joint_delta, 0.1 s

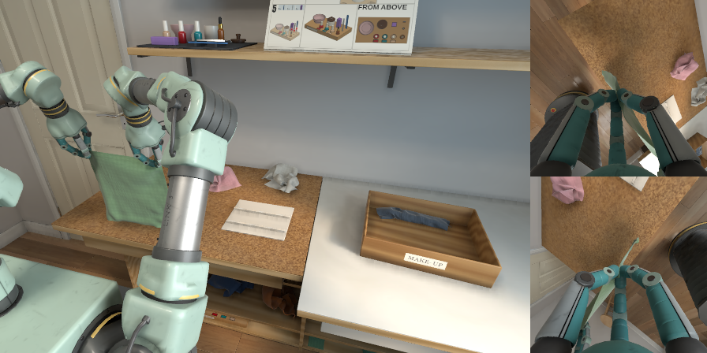R joints 143 3 -114 81 -75 82 44, 502 64 311, 37 13 -92, -93 3 -37, 0, tips 0 -7 147, 6 5 147, -5 6 148. L joints 142 47 -112 97 -110 112 9, 503 302 311, 38 8 -92, 93 -1 38, 0, tips 0 5 148, 5 -7 147, -6 -8 148. Torso joints 217. Base. Camera -141 -421 666, 85 22 -47, 25 -97 1

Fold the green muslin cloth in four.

R499500499499500500499503t500514493i485489489m515488489 L499499500499500500500504t500485492i487511490m516514489
